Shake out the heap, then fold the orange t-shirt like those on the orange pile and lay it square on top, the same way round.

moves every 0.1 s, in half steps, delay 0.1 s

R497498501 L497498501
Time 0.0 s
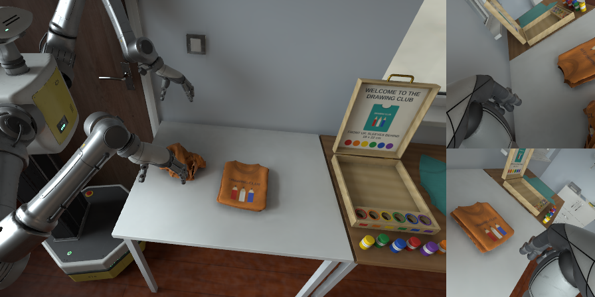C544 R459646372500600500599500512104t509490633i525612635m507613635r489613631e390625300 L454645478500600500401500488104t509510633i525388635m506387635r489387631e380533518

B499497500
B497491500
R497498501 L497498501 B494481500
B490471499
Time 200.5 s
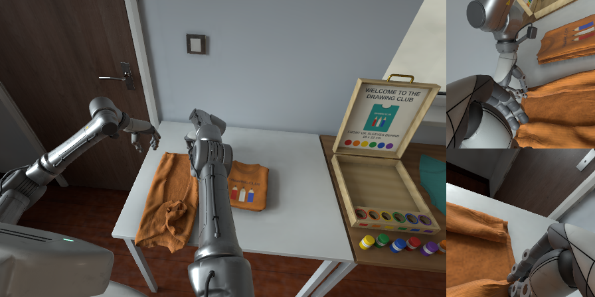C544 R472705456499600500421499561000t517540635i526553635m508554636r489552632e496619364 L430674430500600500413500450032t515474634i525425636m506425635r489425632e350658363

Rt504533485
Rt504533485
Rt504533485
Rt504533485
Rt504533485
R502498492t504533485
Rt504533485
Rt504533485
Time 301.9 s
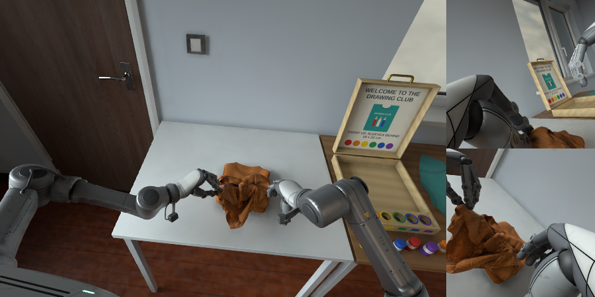C544 R548663358497600509478491597081t511502634i525599635m506600636r489600631e606651269 L501673381572566520457565438000t516461636i525446635m503446636r488449631e367646359

R505492491503494499500 L488474497488486493500t505462483
R505492491503494502500 L488474497487486495500t505462483
R505492491503496502500 L489474498487486495500t505462483e501482505
R505494491502496501500 L489474498488488493500t505462483e502486504
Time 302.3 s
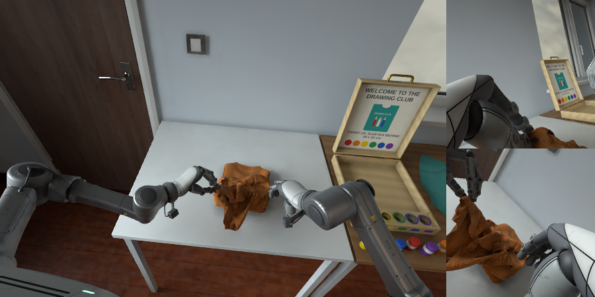C544 R550662357496599511474488596081t511502634i525599635m506600636r489600631e606651265 L498667381573565521467560427000t516461636i525446635m503446636r488449631e366643359

R504492493503496499500 L487474499488488493500t505462483
R504492493503496499500 L487474499487486495500t505462483
R505492491503496499500 L488474497487486495500t505462483
R506492490504496500500 L489474498487486495500t505463483
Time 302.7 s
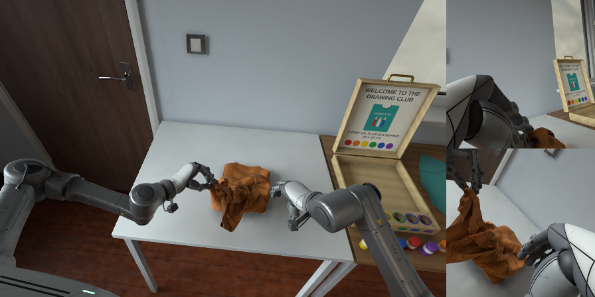C544 R551661356496599513471487595081t511502634i525599635m506600636r489600631e606651262 L496662381574564522477554419000t516461636i525447635m503446636r488449631e366641360

R505492491504494500500e512468472 L487474499488486493500t505464483
R505492491e524412459 L487474499488486493500t505464483
R502492492502496501500e527362451 L487476499490488494500t505464484
R500494493e518344457 L489478498490490497500t505464484
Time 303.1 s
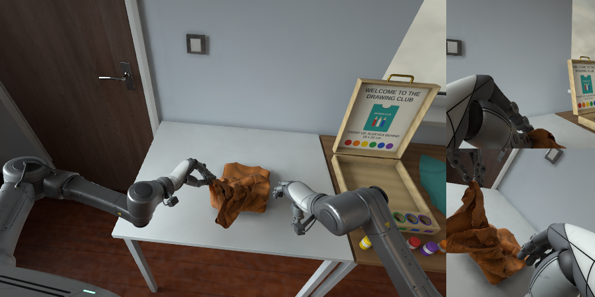C544 R553660354495599515468484593081t511502634i525599635m506600636r489600631e610636254 L494657381574563523488547412000t517460636i525446636m503450635r488450631e366639360

R500494496e507372469 L492482498492492498500t505464484
R502496497e499426486 L494488499493494496500t505464483
Re500472493 L496492500497496498500t505464483
Lt505464484
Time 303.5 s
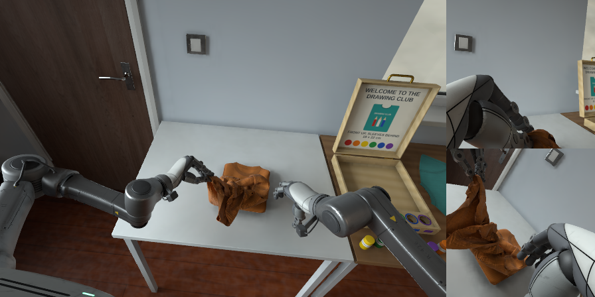C544 R553659354495599515467484593081t511502634i525599635m506600636r489600631e611617250 L493654381575562523493542409000t517460636i525446636m503450635r488450631e367638361

Lt505464484
Lt505464484
Lt505464484
L497498498t505464484
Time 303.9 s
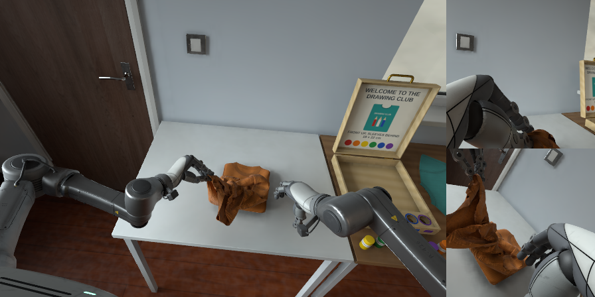C544 R553659354494599515467484593081t511502634i525599635m506600636r489600631e611617250 L493654381574562524494542409000t517460636i525446636m503450635r488450631e367638361

Lt505464483
Lt505464483
Lt505464484
Lt505464484
R498498496502500501500t500501500i500496500m500497500r500497500 Lt505464484
R498498492505502503500t501505500i500493500m500494500r500494500 Lt505464483
R498500487509504505500t501508500i500490500m500491500r500491500 Lt505464483
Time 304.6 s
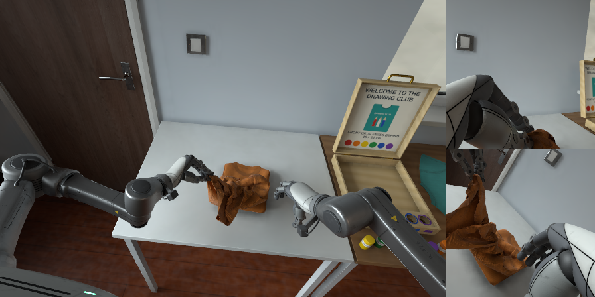C544 R553659353493598517468482593076t511504634i525595635m506597636r489597631e611617249 L493655381574562524494542409000t517460636i525446636m503450635r488450631e367638361

R497500482514506508500t502510500i500494500m500490500r500490500 Lt505464483
R494500478517506510500t502509500i500494500m500495500r500495500 Lt505464484
R494502475521508512500t501503500i500496500m500495500r500496500 Lt505464484
R494506475523510516500t501503500 Lt505464484
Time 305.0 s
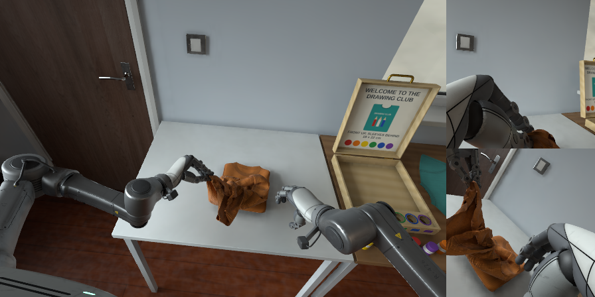C544 R552659350488595529474469592057t513514634i525587635m506588636r489588631e610623239 L493654381575562524493542409000t517460636i525446636m503450635r488450631e367638361

R493506477523510516500t500503500i500498500m500497499r500498500 Lt505464483
R489508480523510516500t500499500m500499500 Lt505464483
R486508480523510516500t500501500i499500500 Lt505464483
R485510482523510516500e475580453 Lt505464484
